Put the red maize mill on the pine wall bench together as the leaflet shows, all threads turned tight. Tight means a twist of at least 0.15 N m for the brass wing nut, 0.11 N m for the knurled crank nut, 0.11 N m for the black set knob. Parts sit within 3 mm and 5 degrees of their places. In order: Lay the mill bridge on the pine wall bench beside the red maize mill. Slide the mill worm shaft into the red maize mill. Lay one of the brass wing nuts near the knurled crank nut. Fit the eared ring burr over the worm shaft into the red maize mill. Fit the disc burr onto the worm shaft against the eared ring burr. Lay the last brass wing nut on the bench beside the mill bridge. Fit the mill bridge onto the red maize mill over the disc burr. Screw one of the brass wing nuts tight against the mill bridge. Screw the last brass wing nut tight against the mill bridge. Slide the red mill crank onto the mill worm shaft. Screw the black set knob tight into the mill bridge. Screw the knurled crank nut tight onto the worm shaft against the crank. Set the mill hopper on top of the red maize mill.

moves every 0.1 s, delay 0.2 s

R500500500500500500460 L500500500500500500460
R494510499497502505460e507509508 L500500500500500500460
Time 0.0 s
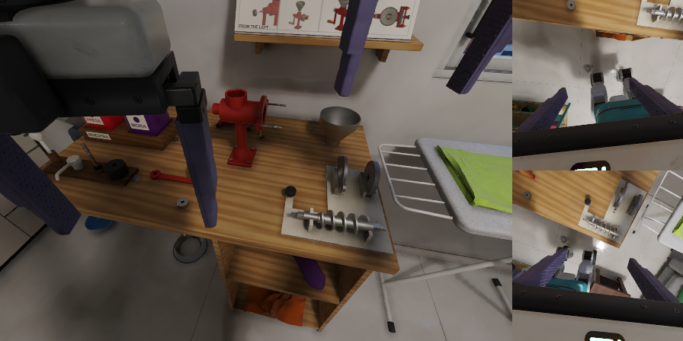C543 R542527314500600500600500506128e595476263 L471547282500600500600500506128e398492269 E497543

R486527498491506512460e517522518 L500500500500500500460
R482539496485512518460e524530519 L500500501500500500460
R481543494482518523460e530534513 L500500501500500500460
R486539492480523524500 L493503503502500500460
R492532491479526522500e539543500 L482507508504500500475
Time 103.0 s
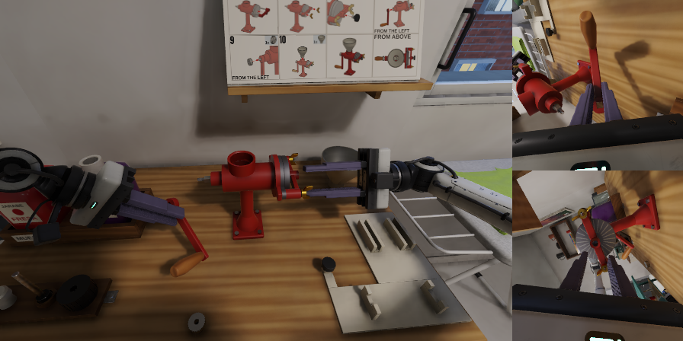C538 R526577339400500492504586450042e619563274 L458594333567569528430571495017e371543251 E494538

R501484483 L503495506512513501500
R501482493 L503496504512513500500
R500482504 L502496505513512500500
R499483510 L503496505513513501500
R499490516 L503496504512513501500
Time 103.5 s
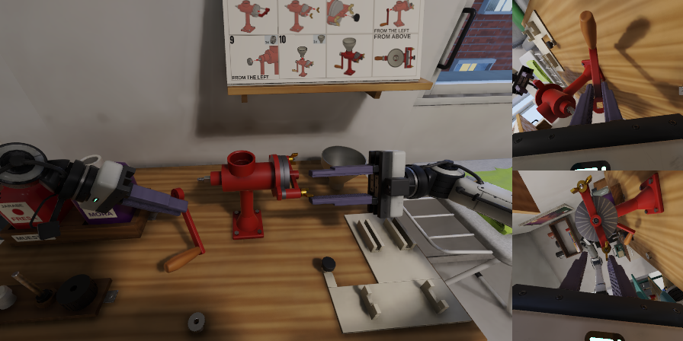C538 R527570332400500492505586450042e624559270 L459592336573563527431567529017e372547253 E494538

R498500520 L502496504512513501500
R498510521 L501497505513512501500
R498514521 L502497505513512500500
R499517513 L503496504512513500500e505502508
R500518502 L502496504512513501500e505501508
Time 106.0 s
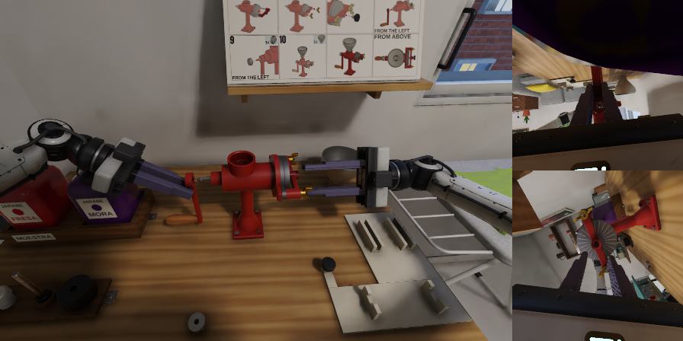C538 R526577340400500492504587450041e618564275 L464587344585553506492500600017e384555268 E494538

R501489484
R500494492
hold
hold
hold
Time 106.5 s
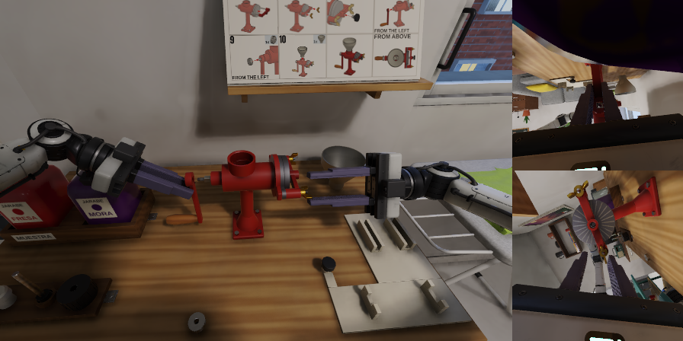C538 R526574333400500492504587450042e623561270 L464587344585553507492500600017e384555268 E494538

R500498499
R500496498
R500495498
R501495498
R501494498
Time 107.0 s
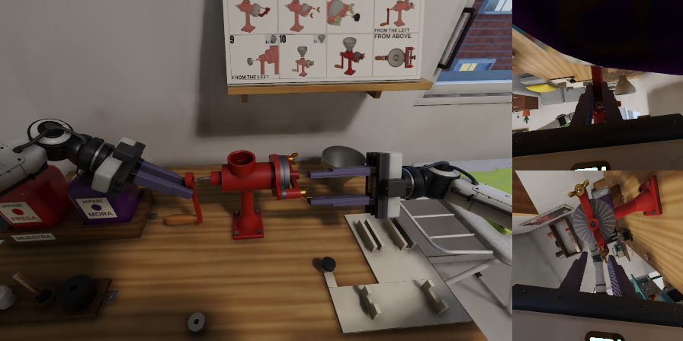C538 R526573332400500491504587450042e623561270 L464587344585553506492500600017e384555268 E494538

R500494499
R500494501
R500493502
R500492503
R500490504
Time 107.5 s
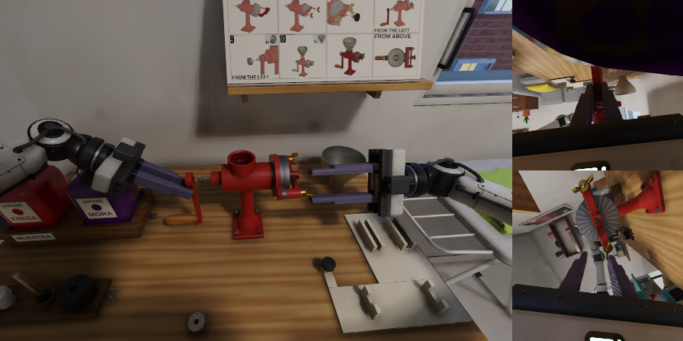C538 R526571332400501491505586450043e624560270 L464587344585553506492500600017e384555268 E494538

R500489505
R500488506
R500487507
R500500500500500500500
R500500499500500500507
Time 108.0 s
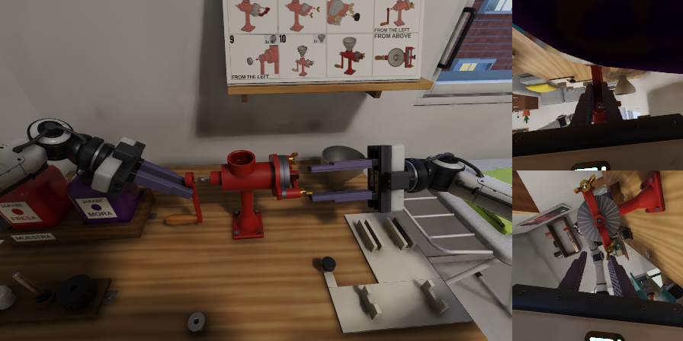C538 R526570332401503490507586449045e623559271 L464587344585553506492500600017e384555268 E494538

hold
R500499501500501501510
hold
R500500500501500500496
R500502499500500500500
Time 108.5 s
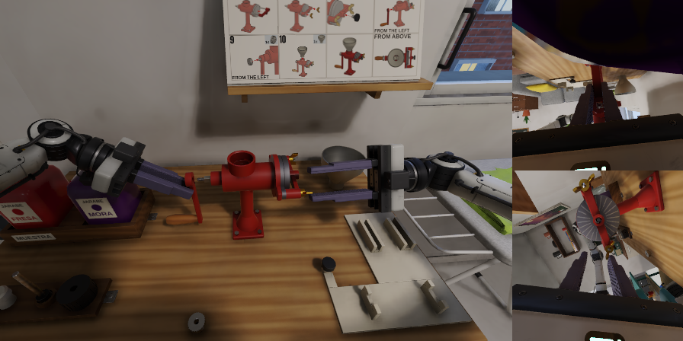C538 R526570332401502490507586449052e623559271 L464587344585553507492500600017e384555268 E494538

hold
hold
R506499500501500501504
R515500500
R521504499502501497500
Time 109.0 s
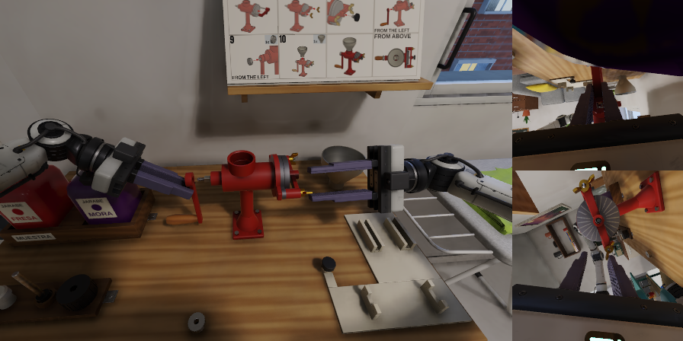C538 R526571332401502490507586449042e623559270 L464587344585553506492500600017e384555268 E494538

R524511494503500490500
R518516490505498483500
R508520488506497476500
R502522487506496473500
R501523487506496472500
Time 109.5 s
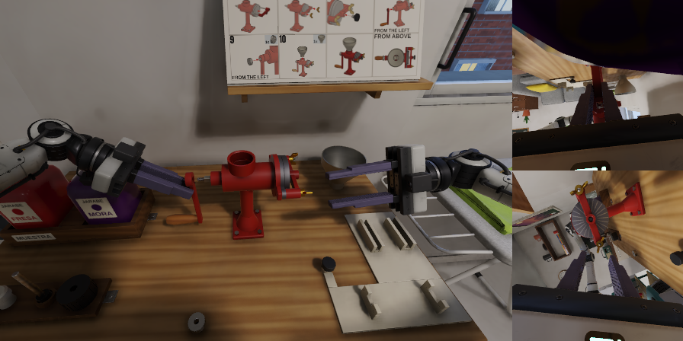C538 R536576329403521489523586455046e628553266 L464587344585553507492500600017e384555268 E494538

R501523488506496472500
R501522489506496472500
R502522489506496471500e495487512
R502522489506496471500
R502521490506496472500
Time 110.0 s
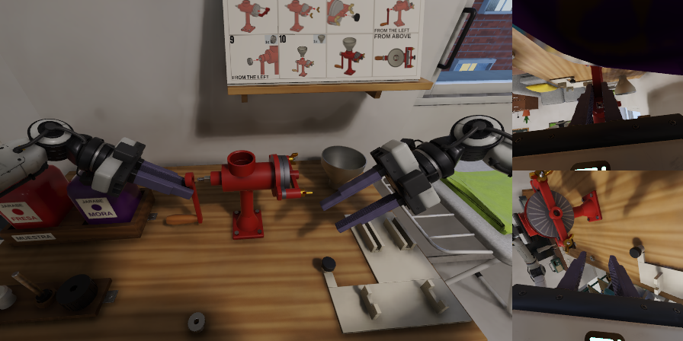C538 R537588323428568488568566467046e627546269 L464587344585553506492500600017e384555268 E494538

R503521491506496472500
R504520491506497472500
R504519490506497472500
R504516492505497475500
R503512494504497480500
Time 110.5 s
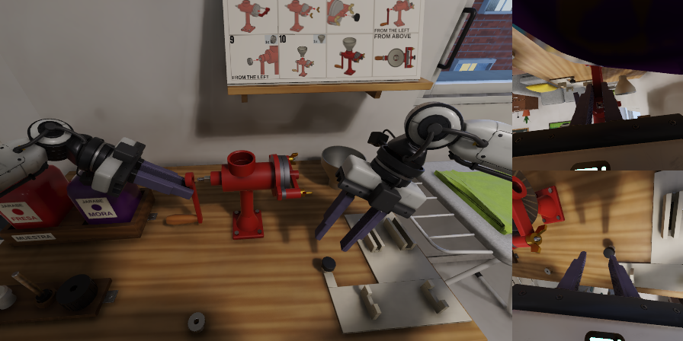C538 R538600317474596495595524478046e618543283 L464587344584553506492500600017e384555268 E494538

R502507496503498487500
hold
R500500499500500499500
hold
hold
